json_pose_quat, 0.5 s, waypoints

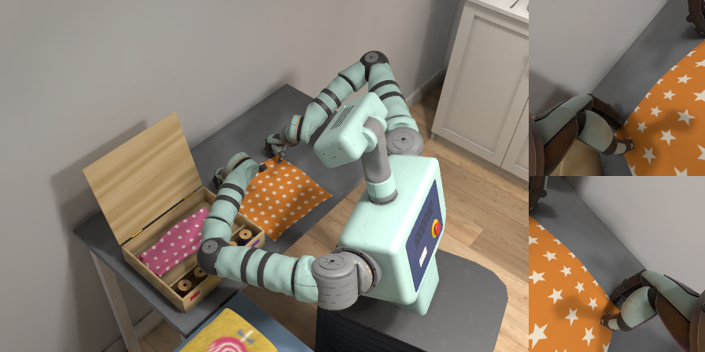R 527 -252 13, 0 0 -100, 95 -32 0, 24, tips 12 18 105, 18 55 105, 4 54 106. L 593 -56 13, 1 0 -100, -95 32 -1, 24, tips 12 -17 105, 18 -54 106, 4 -54 105. Base. Camera -83 940 1332, 33 -61 -72, -88 -47 -1
{"right": {"position": [0.527, -0.252, 0.013], "rotation": [0.000, -0.813, -0.583, 0.000], "gripper": 0.024, "thumb": [0.012, 0.018, 0.105], "index": [0.018, 0.055, 0.105], "middle": [0.004, 0.054, 0.106]}, "left": {"position": [0.593, -0.056, 0.013], "rotation": [0.001, -0.584, 0.812, -0.003], "gripper": 0.024, "thumb": [0.012, -0.017, 0.105], "index": [0.018, -0.054, 0.106], "middle": [0.004, -0.054, 0.105]}, "base": [0.000, 0.000, 0.000]}

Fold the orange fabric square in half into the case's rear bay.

{"right": {"position": [0.530, -0.254, 0.007], "rotation": [-0.004, -0.812, -0.583, -0.004], "gripper": 0.000, "thumb": [0.016, 0.052, 0.092], "index": [0.017, 0.035, 0.097], "middle": [0.004, 0.044, 0.101]}, "left": {"position": [0.596, -0.057, 0.007], "rotation": [0.005, -0.584, 0.812, -0.005], "gripper": 0.000, "thumb": [0.016, -0.053, 0.091], "index": [0.017, -0.032, 0.097], "middle": [0.004, -0.043, 0.101]}}
